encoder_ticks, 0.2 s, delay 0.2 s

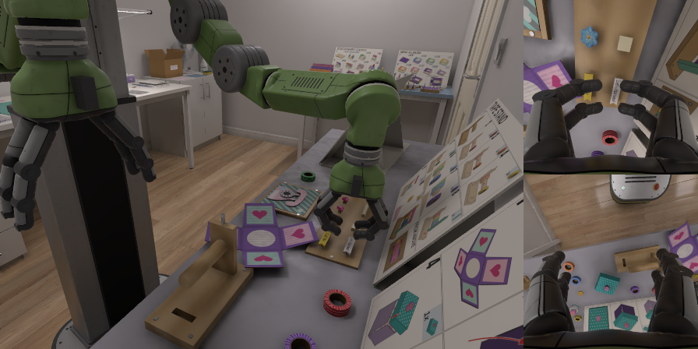R joints 6 -45 92 70 106 164 10, 398 -231 1006, 0 0 -100, 0 100 0, 126, tips 18 -74 147, 18 74 147, -18 74 147, -18 -74 147. L joints -7 28 18 48 142 115 -12, 604 129 838, -2 0 -100, 95 32 -2, 22, tips 18 19 130, 18 -19 131, -18 -19 131, -18 19 130. Torso joints 766. Base. Camera 770 -382 1186, -54 74 -41, 80 60 3
2116,1540,3100,2849,3250,3914,2159,126,18,-74,147,18,74,147,-18,74,147,-18,-74,147,1964,2362,2251,2589,3663,3356,1909,22,18,19,130,18,-19,131,-18,-19,131,-18,19,130,766,0,0,2048

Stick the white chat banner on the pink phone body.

2116,1539,3101,2849,3251,3914,2158,126,18,-74,147,18,74,147,-18,74,147,-18,-74,147,1960,2393,2225,2557,3691,3306,1847,22,18,20,131,18,-20,130,-18,-19,130,-18,19,130,766,0,0,2048
